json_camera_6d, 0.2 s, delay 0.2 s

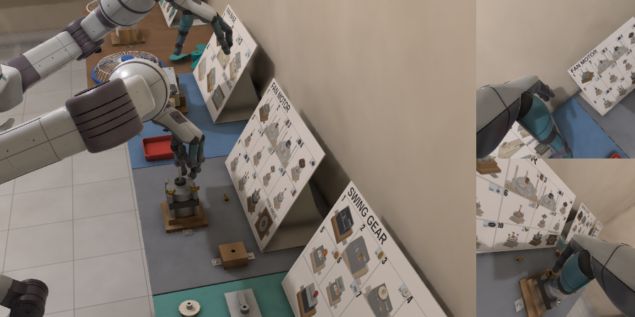R -132 31 1590, 0 94 35, 80 21 -57, 1, tips 21 45 153, 24 75 155, 9 56 81. L -104 -319 1776, 2 84 54, -100 5 -3, 119, tips 22 14 152, 30 -130 154, 6 -130 154. Camera 1004, -2 -84 -54
{"right": {"position": [-0.132, 0.031, 1.590], "rotation": [0.607, -0.279, 0.745, 0.795, 0.212, -0.568], "gripper": 0.001, "thumb": [0.021, 0.045, 0.153], "index": [0.024, 0.075, 0.155], "middle": [0.009, 0.056, 0.081]}, "left": {"position": [-0.104, -0.319, 1.776], "rotation": [0.054, 0.535, -0.843, -0.998, 0.047, -0.035], "gripper": 0.119, "thumb": [0.022, 0.014, 0.152], "index": [0.030, -0.130, 0.154], "middle": [0.006, -0.130, 0.154]}}

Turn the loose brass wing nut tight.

{"right": {"position": [-0.132, 0.031, 1.590], "rotation": [0.607, -0.279, 0.744, 0.795, 0.213, -0.568], "gripper": 0.020, "thumb": [0.021, 0.031, 0.153], "index": [0.023, 0.086, 0.155], "middle": [0.009, 0.053, 0.091]}, "left": {"position": [-0.104, -0.318, 1.776], "rotation": [0.055, 0.535, -0.843, -0.998, 0.047, -0.035], "gripper": 0.119, "thumb": [0.022, 0.014, 0.152], "index": [0.030, -0.130, 0.154], "middle": [0.006, -0.130, 0.154]}}
